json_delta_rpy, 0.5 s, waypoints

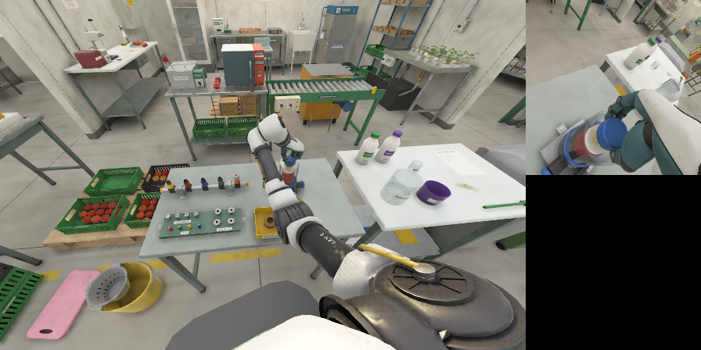R 564 -357 180, 2 0 -100, 10 -99 0, 34, tips -2 23 122, 28 70 125, 9 76 125, -10 42 56, -22 42 51. Base. Head -22 46. Camera 72 -33 685, 64 -26 -72, -38 -93 0

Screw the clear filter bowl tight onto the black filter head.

{"arm": {"position": {"x": -5.5, "y": -1.3, "z": 1.0}, "rotation": {"roll": -0.3, "pitch": 0.7, "yaw": -13.1}, "grip": 0.18, "thumb": {"thumb_x": 29.9, "thumb_y": 43.5, "thumb_z": -19.0}, "index": {"index_x": -7.0, "index_y": -21.1, "index_z": -7.2}, "middle": {"middle_x": -4.3, "middle_y": -27.6, "middle_z": -10.4}, "ring": {"ring_x": -0.1, "ring_y": 0.8, "ring_z": -0.4}, "little": {"little_x": 0.5, "little_y": -0.4, "little_z": 0.2}}, "base": {"forward": -0.4, "left": -0.1, "turn_left": -0.1}}
